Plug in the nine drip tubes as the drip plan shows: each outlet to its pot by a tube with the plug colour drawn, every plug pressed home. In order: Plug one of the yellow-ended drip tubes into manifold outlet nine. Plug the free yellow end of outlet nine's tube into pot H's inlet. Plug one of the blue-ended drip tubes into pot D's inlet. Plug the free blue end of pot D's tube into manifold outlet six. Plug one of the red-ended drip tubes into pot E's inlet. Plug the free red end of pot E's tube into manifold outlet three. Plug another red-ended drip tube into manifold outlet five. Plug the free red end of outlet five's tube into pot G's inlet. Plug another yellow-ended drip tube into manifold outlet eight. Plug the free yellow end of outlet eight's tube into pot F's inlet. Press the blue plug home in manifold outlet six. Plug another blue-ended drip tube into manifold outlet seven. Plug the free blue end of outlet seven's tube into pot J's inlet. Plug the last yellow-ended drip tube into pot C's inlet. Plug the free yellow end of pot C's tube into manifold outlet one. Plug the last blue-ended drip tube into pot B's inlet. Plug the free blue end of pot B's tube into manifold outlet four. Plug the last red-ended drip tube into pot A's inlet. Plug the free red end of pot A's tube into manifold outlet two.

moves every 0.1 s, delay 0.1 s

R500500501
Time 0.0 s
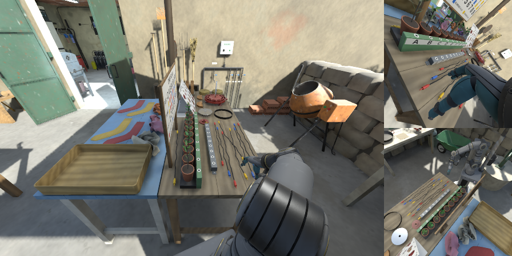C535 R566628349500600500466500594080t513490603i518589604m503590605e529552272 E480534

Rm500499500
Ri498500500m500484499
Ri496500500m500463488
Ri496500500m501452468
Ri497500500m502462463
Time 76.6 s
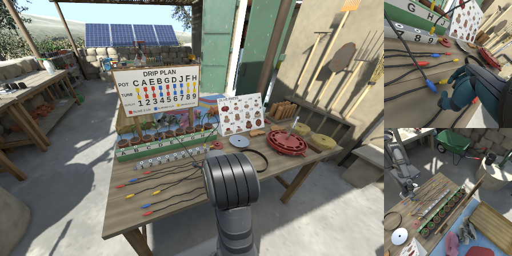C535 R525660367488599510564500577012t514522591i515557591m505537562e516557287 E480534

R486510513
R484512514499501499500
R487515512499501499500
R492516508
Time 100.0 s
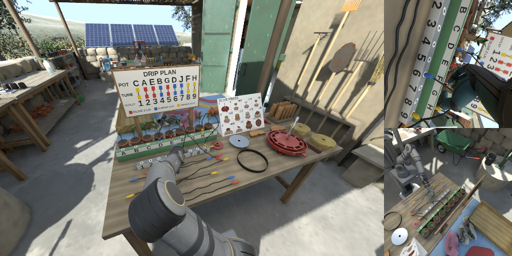C535 R489639394555558560427500568012t514522591i514557591m505536562e483572281 E480534

R574503495479526526500
R572505500481527527500
R568509506483527528500
R565512511485526530500
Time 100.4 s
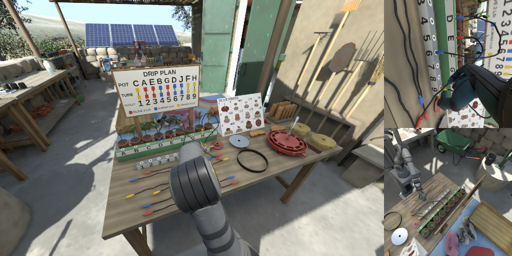C535 R511642391548583528449500586012t514522591i514557591m505536562e501562288 E480534

R563515515488526531500
R562517517490526532500e541510536
R561520516493526532500e538515535
R558523515495525532500
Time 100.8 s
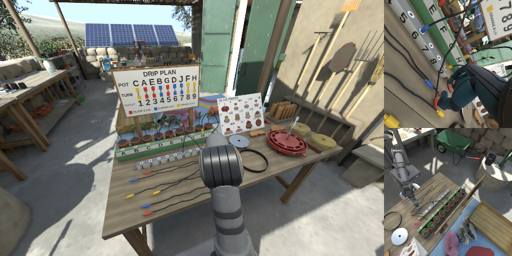C535 R530648395522597505475501597012t514522591i514557591m505536562e515563299 E480534

R553527514497522529500
R546529512499519525500
R536526509500515519500
R525520506501511514500
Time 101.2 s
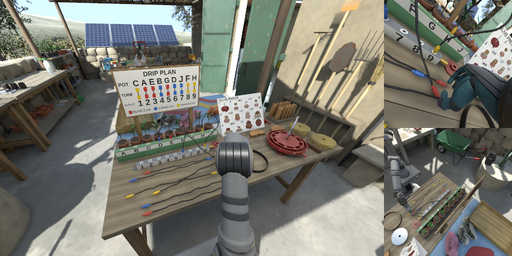C535 R545656399492600499499501600012t514522591i514557591m505536562e526568309 E480534

R515513503501507508500
hold
hold
hold
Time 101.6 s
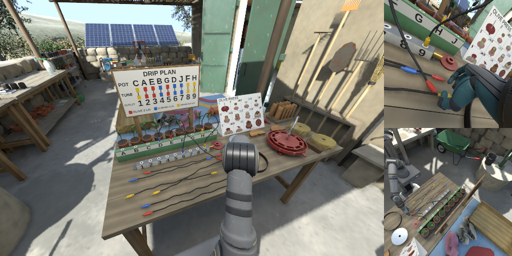C535 R549660400483599501506500600012t514522591i514557591m505536562e532572313 E480534

hold
hold
R493503500
R485507500500500499500
R479512500500501499500
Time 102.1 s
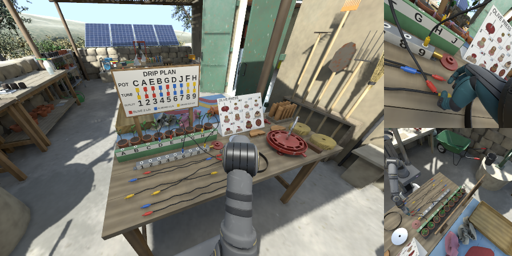C535 R549660400483599501507500600012t514522591i514557591m505536562e532572313 E480534

R479515499
R483517499500501499500
R490516498
R494513497
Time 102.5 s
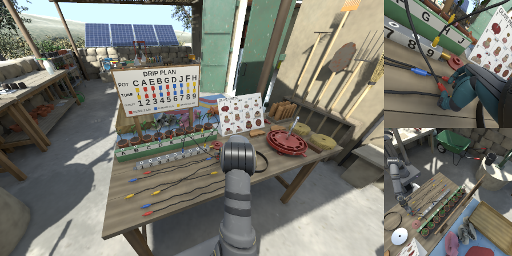C535 R543665400484599501508500600012t514522591i514557591m505536562e530572313 E480534

R498509495
R499507496
R500505498
hold
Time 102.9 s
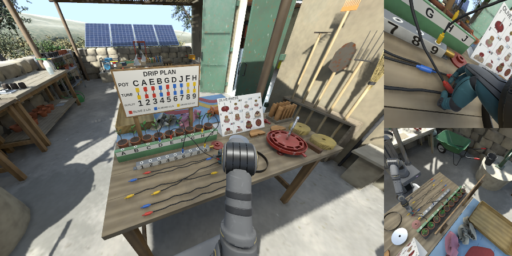C535 R542668399485599501508500600012t514522591i514557591m505536562e531573314 E480534

hold
hold
hold
hold
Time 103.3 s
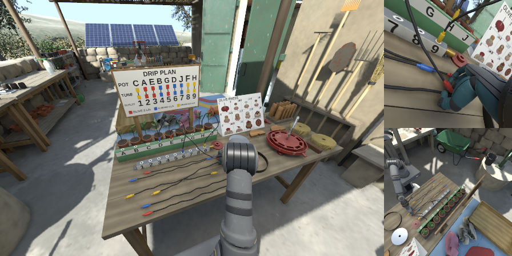C535 R542669398485599501508500600012t514522591i514557591m505536562e532573314 E480534

R500500500t500504500i500496500
Rt500505500
Ri500495500
Ri500495500
R500500500i500495500
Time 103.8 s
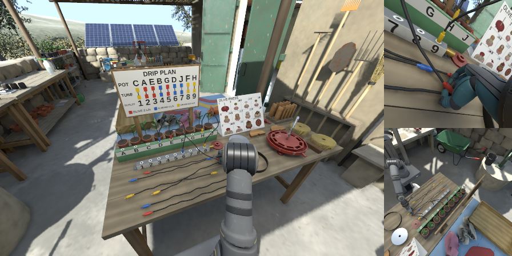C535 R542669398485599501508500600006t514526591i515553591m505536562e532573314 E480534

Rt500501500i500495500
Rt500498499i500499499
Rt501505496i501494496m500500499
Rt502512493i503489492m500500497
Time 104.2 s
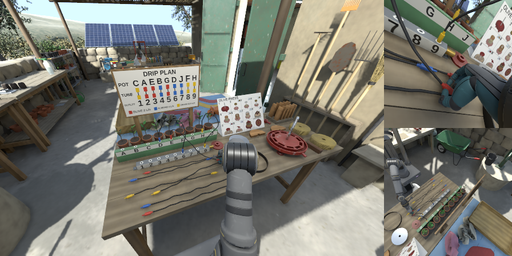C535 R542669398485599501508500600004t514526591i515550592m505536562e532573314 E480534

Rt502515492i503487492
R499499500t502513494m500500497
R497498500t502514494i500486492m500500497
R493493500500501500500
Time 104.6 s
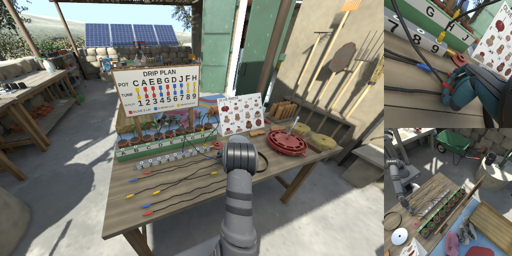C535 R542669398485599501508500600001t515529588i516549591m505536559e532573314 E480534

R489486500501503501500m500500497
R485477500503507503500
R479469498505512505500
R471465496507517507500m500500498
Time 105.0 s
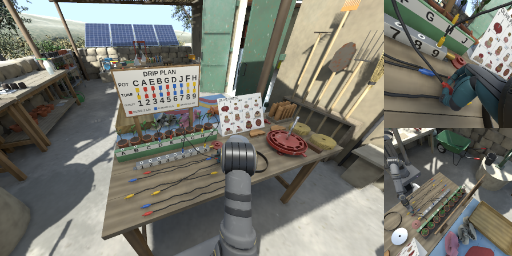C535 R539666398484599503510499599001t515529589i515548591m505536556e530571312 E480534

R457466491507521509500
R446472488508523511500
R440477486508522512500e497482472
R441481485508520513500i503485490m500501499e503486477
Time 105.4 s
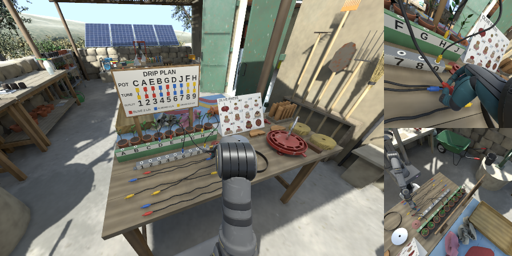C535 R527655397477596514531493595001t515529589i515548591m505536554e524564304 E480534

R438482484509519514500
R432481483511519515500
R426482482513519517500
R423484482514517518500
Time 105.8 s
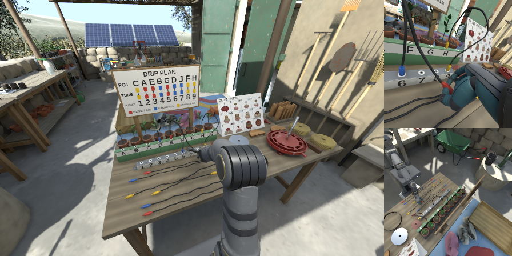C535 R507649393468590529552491585001t515529589i516548591m505537553e524560297 E480534

R421487482515515519500
R420490483516513520500
R418493484517511521500
R418495484518510522500
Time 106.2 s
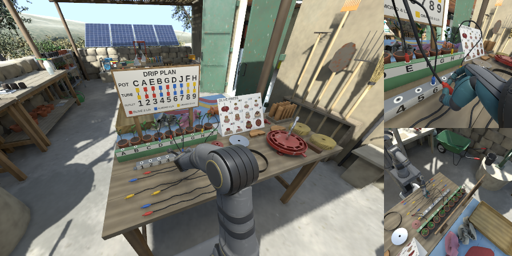C535 R483644388459577549568490573001t515529589i516548591m505537553e519560296 E480534

R421497487518509523500
R426499490519509524500
R439505500519509522500
R456512512518510519500
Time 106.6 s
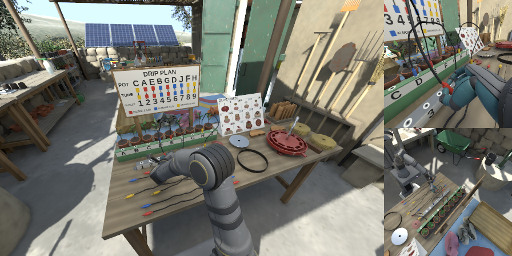C535 R458643384449555566577494564001t515529589i516548591m505537553e509566303 E480534

R473520525517511516500
R488524534515511513500
R496524534513510510500
R500519528510508507500
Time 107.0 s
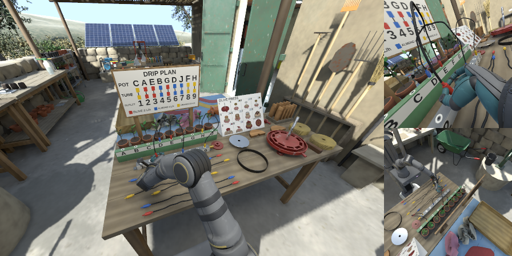C535 R446647390449531580584499554001t515529589i516548591m505537553e498580312 E480534

R501513519
R501507510503503502500
hold
R501500502
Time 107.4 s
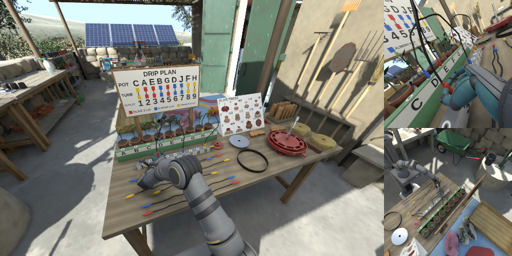C535 R446651397454521586588500547001t515529589i516548591m505537553e494590316 E480534

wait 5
R501499500
hold
hold
hold
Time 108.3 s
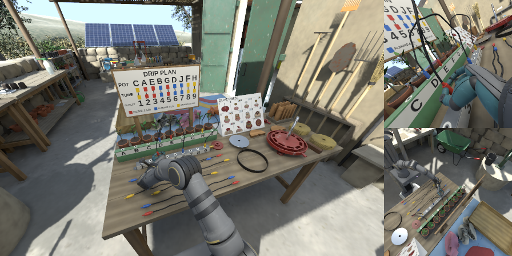C535 R446651398454521586588500547001t515529589i516548591m505537553e494590317 E480534

R502501500501500503500
R502504500503500508500
R502506500504500511500
R502507500505500511500
R502506500504500508500
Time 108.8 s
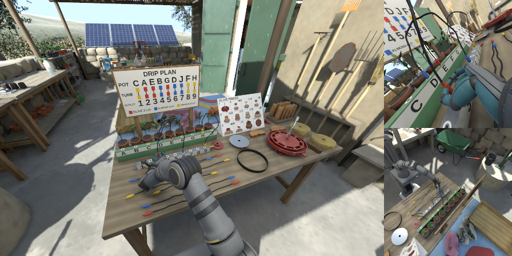C535 R447652398453515587588505547001t515529589i516548591m505537553e494591317 E480534

R502506500502500505500
R501506500
R501506500
R501506500
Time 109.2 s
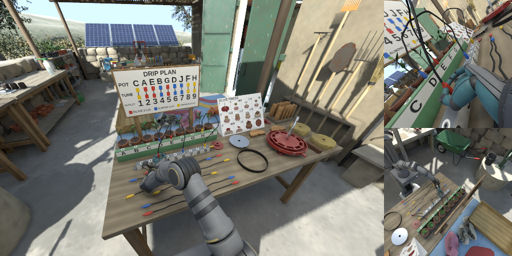C535 R447654398452510587588509547001t515529589i516548591m505537553e493593318 E480534

R500506500t502513494i503485489m500501500
R501506500
hold
R500503500
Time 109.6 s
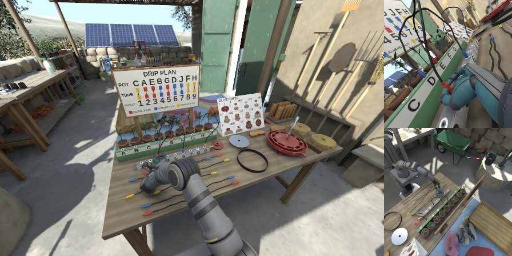C535 R447656398452510587588509547002t516529590i515548591m505538553e493594318 E480534

hold
hold
hold
R499503499
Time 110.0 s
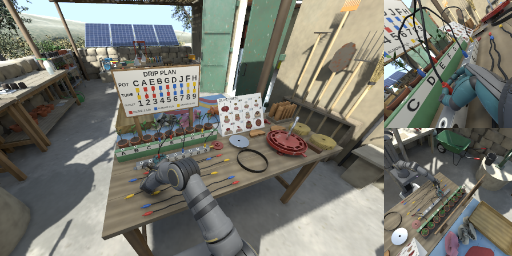C535 R447656398452510587588509547002t516529590i515548591m505538553e492595318 E480534

R499505499
R499507499
R499509499
R499510499
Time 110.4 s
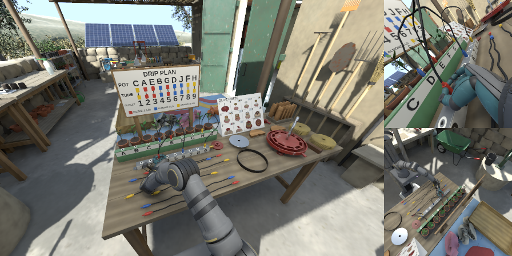C535 R447657398452510587588509547002t516529589i515548591m505538553e492595319 E480534

R499512499
R499512500
R499512499
Rt500514492i503486490
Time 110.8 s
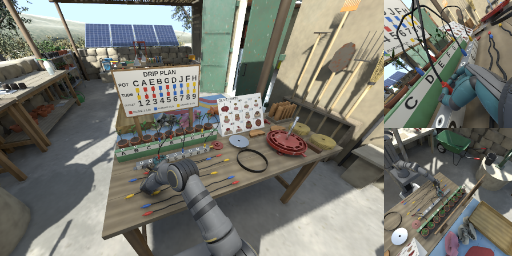C535 R446658398452509587588508547002t516529589i515548591m505538553e491597319 E480534

hold
hold
R500511500t500513493i502486491
R500510500t500507497i501493496
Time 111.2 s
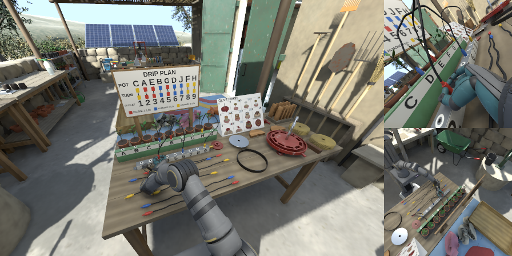C535 R446658398452510587588508547002t517529589i516548591m505538553e491597319 E480534

R500508500t500499500i499500500
R500506500i500501500
R500505499t500498500i500502500
R501504496t499498500i500502500
R503503492499499501500t499497500i499503500
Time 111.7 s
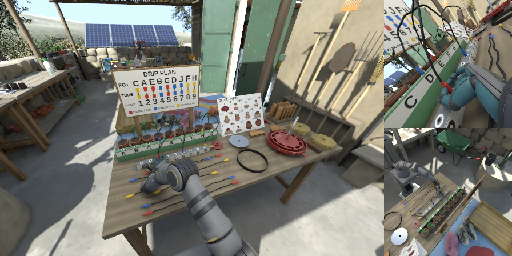C535 R446658398452511587588508547005t517527589i516550592m505538553e491596319 E480534

R505497483498496497500t498495501i498507500m500500502e508484497
R506489473496492492500t499497501i499506500m501497505
R506477467494486484500t499498501i499504500m501499506
R507465466492481477500i500501500m500499507
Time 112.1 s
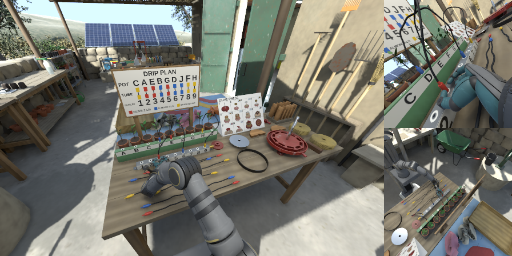C535 R448657392448515584585505552011t515523590i515556592m505537556e494592318 E480534

R519465472490480471500t499500500
R534469480489481467500
R553477491488485464500
R566482498488488463500m500500501
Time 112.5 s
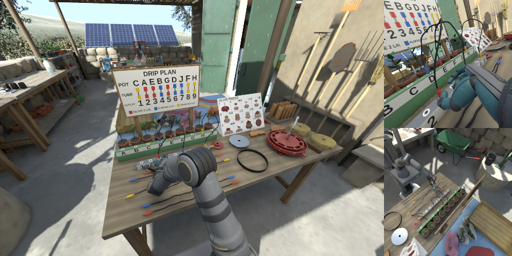C535 R453647384441540570572487569011t514523590i515557592m505536562e502574309 E480534

R576486503488490463500
R581487506488491465500
R583489507488491466500
R583490509487491468500
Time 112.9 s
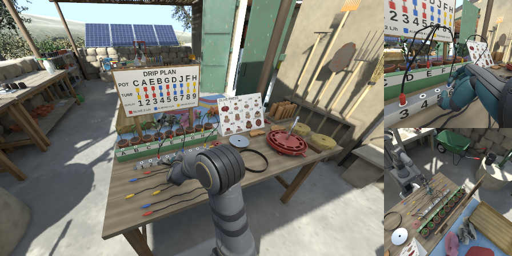C535 R476644384455569557555471578011t514522590i515557592m505536562e514562297 E480534

R581495513486490469500
R578500520485489471500
R575508528484486472500
R572513534483483472500
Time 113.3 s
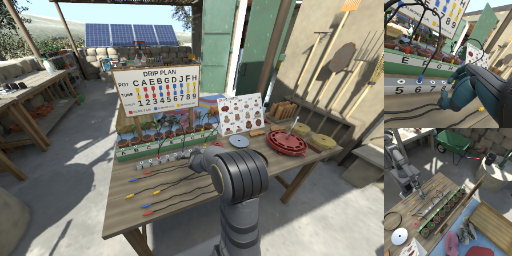C535 R502643388476588541535468588011t514522590i515557592m505536562e521558290 E480534

R571518537483480473500
R570520538483478473500
R567522536484476475500
R563524534485475477500
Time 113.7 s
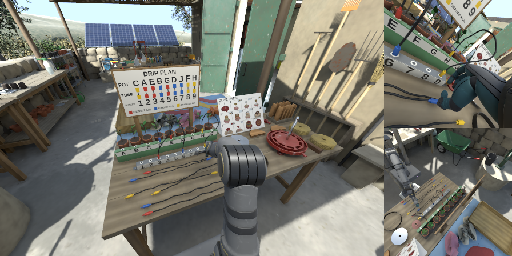C535 R524649399497598521507479598011t514522590i515557592m505536562e526561299 E480534

R555526530487476480500
R547527526489478483500e529532533
R535524519492483487500e520527526
R524519513495488491500
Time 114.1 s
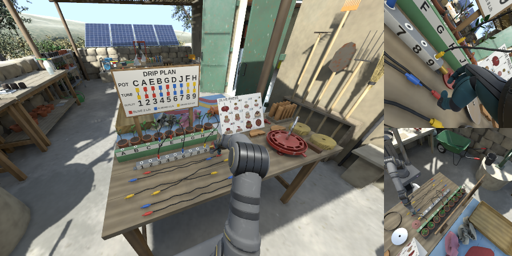C535 R541657408515599508479495598011t514522590i515557592m505536562e536570310 E480534

R514512507497493495500
hold
hold
hold
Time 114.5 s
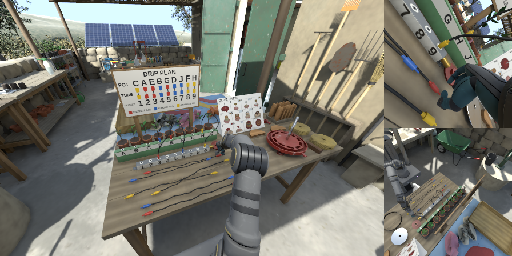C535 R546661410520598506470500595011t514522590i515557592m505536562e539576315 E480534

hold
hold
hold
R499499500
hold
R499500501
R499500501
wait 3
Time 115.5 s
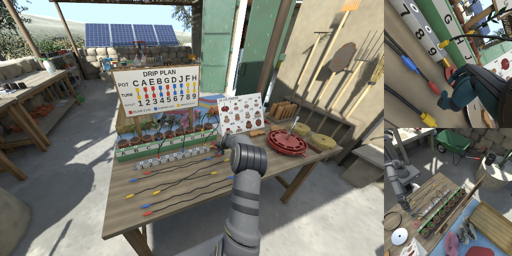C535 R546661410520598506470500595011t514522590i515557592m505536562e539576315 E480534

R495506499500499500500
R491513497
R490520497
R492523498500499501500
R497522500
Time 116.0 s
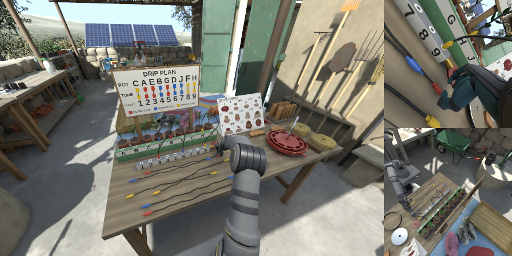C535 R544664410520598506470500595011t514522590i515557592m505536562e539577316 E480534

R500518500
R501512500
hold
hold
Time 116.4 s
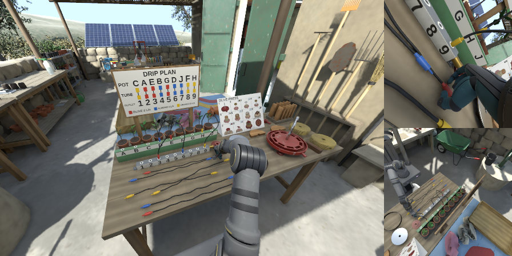C535 R543670410519598507469500595011t514522590i515557592m505536562e540579318 E480534

hold
hold
hold
R500501500
R501501500i499499500
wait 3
Rt500503500i500497500
R500501500t500505500i500495500
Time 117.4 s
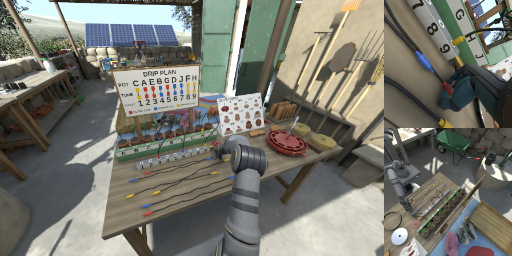C535 R543671410519598507469500595011t514523590i514556591m505536562e541580318 E480534

hold
Ri500495500
Ri500496500
R500501500t500501500i500496501
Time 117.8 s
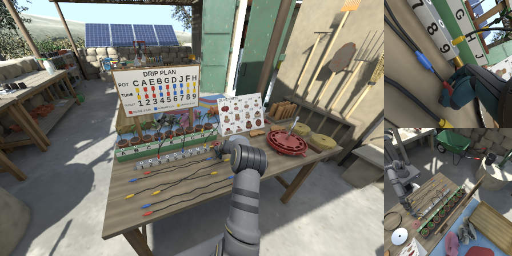C535 R543671410519598507469500595004t514527590i515551591m505536562e541580318 E480534

Rt500499499i500498499
Rt501506496i501493496m500500498
Rt502513493i503488493m500500497
Rt502515492i503487492
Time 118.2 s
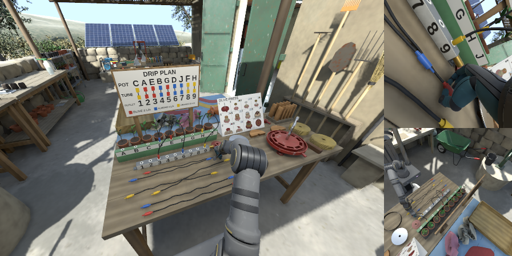C535 R544671410519598507469500595002t515527589i515549590m505536561e541580318 E480534

R500499500t502513494i503488494m500500497
R500495500501502501500t501508497i501492497m500500497
R500488500503505502500t501505499i501494499
R498477499506510504500i501494498m500500497
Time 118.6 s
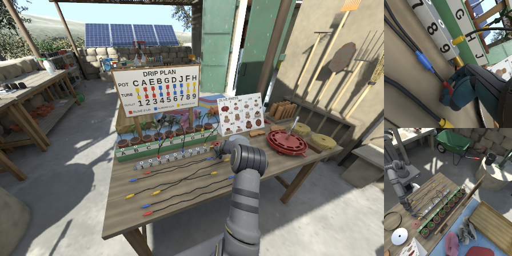C535 R543670410519598507470499595001t515529589i515548591m505536558e541580318 E480534

R495468497508514507500i501494497
R487465494510518511500m500500497
R479467491511520515500
R468471487512521518500
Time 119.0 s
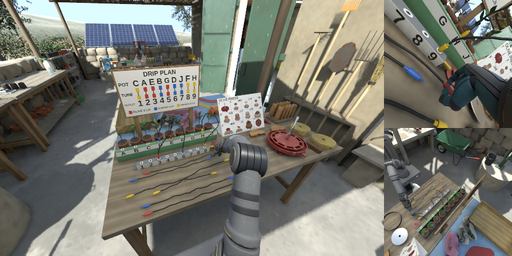C535 R541661409512598513485489598002t515528590i515549591m505536555e538574314 E480534

R462476485513521520500m500501499
R457479483513520521500
R456481483513519522500
R456481483512518523500
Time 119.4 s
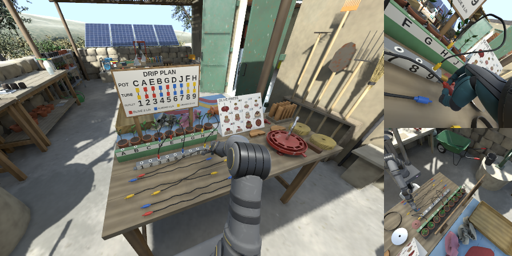C535 R529654405496596526511475596002t515528590i515548591m505537553e534567307 E480534

R456482483512517523500
R456483483512516524500
R454485483512515524500
R452487484512513525500
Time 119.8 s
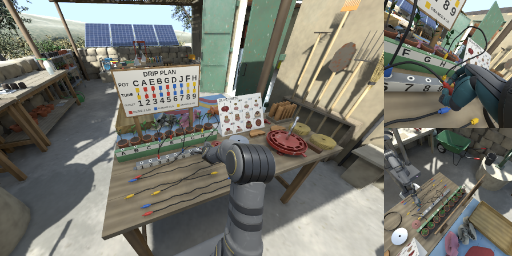C535 R514648400478589541535468588002t515528590i515548591m505537553e531563301 E480534

R449490486512512525500
R446493487512511526500t500507497i501493496
R443495487511511528500e494508513
R442496487511510529500t501509496i502492495
